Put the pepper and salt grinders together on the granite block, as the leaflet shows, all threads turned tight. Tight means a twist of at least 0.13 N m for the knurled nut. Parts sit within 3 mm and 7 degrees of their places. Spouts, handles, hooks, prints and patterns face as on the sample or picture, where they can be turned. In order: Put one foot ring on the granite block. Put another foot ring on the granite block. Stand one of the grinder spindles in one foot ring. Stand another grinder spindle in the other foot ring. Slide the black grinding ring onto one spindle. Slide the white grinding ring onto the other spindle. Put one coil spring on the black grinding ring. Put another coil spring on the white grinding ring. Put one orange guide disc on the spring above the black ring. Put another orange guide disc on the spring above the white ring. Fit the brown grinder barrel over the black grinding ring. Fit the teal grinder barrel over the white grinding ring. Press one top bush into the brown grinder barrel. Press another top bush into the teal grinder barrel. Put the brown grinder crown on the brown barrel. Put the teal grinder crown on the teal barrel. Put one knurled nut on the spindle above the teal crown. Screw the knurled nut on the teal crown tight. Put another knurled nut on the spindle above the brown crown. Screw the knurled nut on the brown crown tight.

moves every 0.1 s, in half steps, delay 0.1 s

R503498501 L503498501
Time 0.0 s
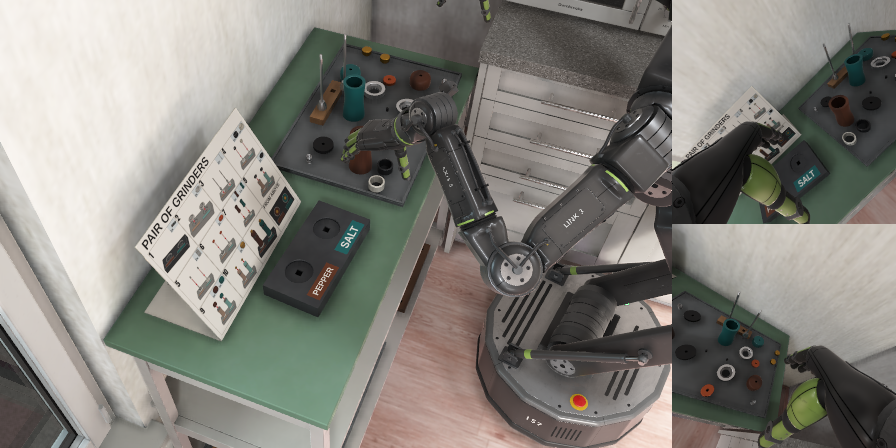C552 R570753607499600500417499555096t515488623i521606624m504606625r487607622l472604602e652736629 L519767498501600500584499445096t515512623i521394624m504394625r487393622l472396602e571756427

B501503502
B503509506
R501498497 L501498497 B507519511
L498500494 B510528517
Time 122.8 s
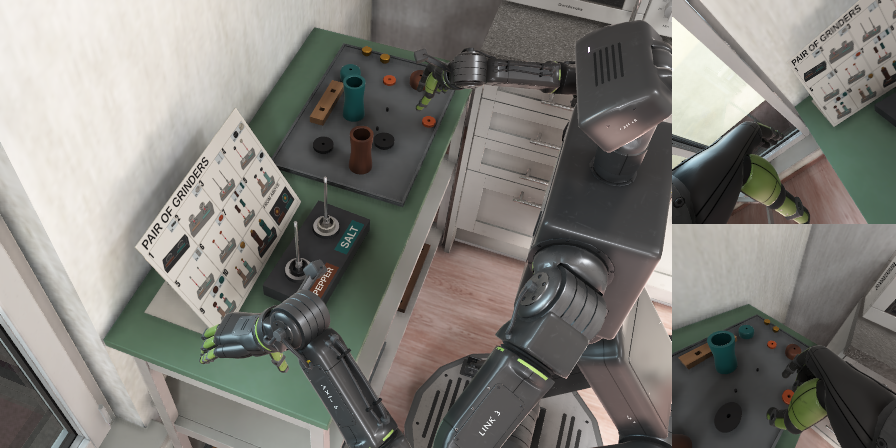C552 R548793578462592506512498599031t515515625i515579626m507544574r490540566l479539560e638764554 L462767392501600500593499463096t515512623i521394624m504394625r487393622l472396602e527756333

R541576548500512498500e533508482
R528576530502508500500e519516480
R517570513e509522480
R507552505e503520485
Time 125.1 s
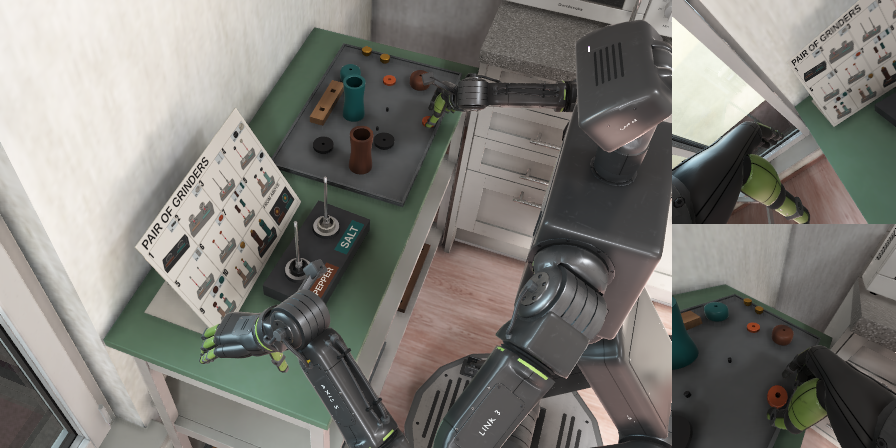C552 R556818588463593509519498598029t515516625i515577626m507544574r490540566l479539560e645769547 L462767392501600500593499463096t515512623i521394624m504394625r487393622l472396602e527756334

R502514500t500505500i500494500m499500501
R500508500t500504500i500494500
Rt499505500i500493500
R502502498t499505500i500493500
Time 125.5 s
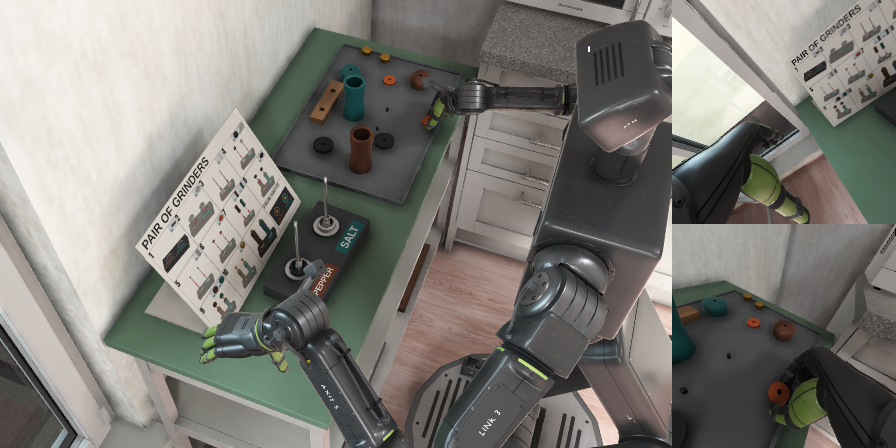C552 R556821588463592509519499598020t515522625i515569626m506544574r490540566l479539560e645770546 L462767392501600500593499463096t515512623i521394624m504394625r487393622l472396602e527756334

Rt500503499i500496499
R502502500t500507498i501493497m500500498r500500498l500501498
Rt500510498i501491497m500500497r500500497l501500497
Rt500510498r500500497l501501497
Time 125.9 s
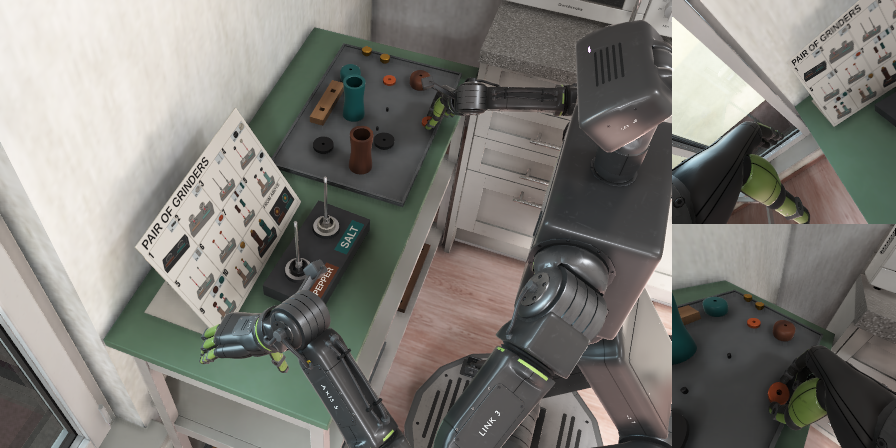C552 R556821588463592509519499598018t516522625i515566625m506544574r490540566l478539559e645771546 L462767392501600500593499463096t515512623i521394624m504394625r487393622l472396602e527756334

Rm500500497r500500497l501501497
Rm500500497r500500497
Rm500500497r500500497l500500498
R502498500m500500497r500500497l500500498
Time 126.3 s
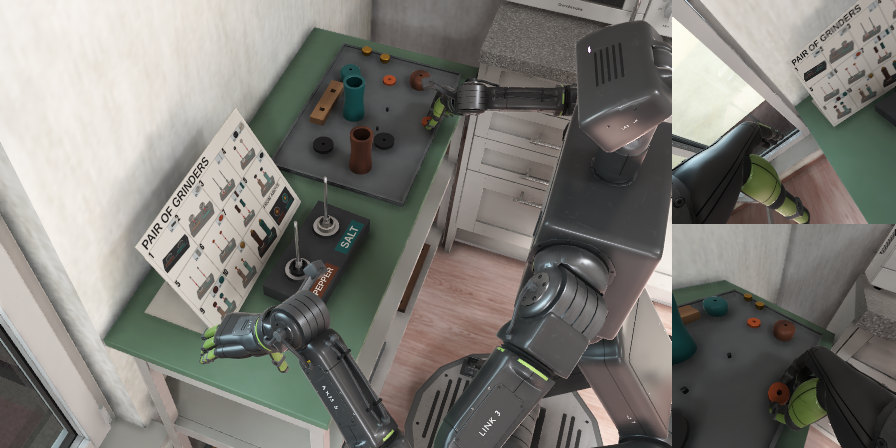C552 R556821588463592508519499598017t516523624i515566625m506544570r490540561l479540555e645771546 L462767392501600500593499463096t515512623i521394624m504394625r487393622l472396602e527756334

R500482498
R494462491500498500500t499508499i501493499m500500497r500501497l500501498
R480446469500492500500t500505499i501495499m500500497r499501499e493484516
R464440447500484500500i501495499m500500499r499502500l500501500e485488517
